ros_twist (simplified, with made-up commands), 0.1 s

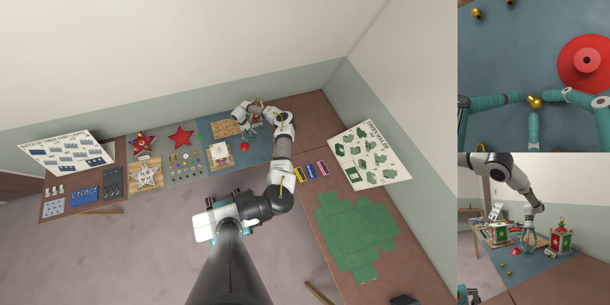R 521 -355 22, -29 -36 -89, 56 69 -46, 29, tips 0 -21 199, 18 10 199, -18 11 199. Base. Camera 39 -24 1143, 34 -10 -93, -28 -96 0

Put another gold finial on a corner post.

twist: {linear: {x: 0.000, y: -0.002, z: -0.004}, angular: {x: 0.00, y: 0.00, z: 0.00}}
gripper: {position: 0.029}
thumb: {thumb_x: 0.000, thumb_y: 0.000, thumb_z: 0.000}
index: {index_x: 0.000, index_y: 0.000, index_z: 0.000}
middle: {middle_x: 0.000, middle_y: 0.000, middle_z: 0.000}
cmd_vel: {linear: {x: 0.000, y: 0.000}, angular: {z: 0.00}}
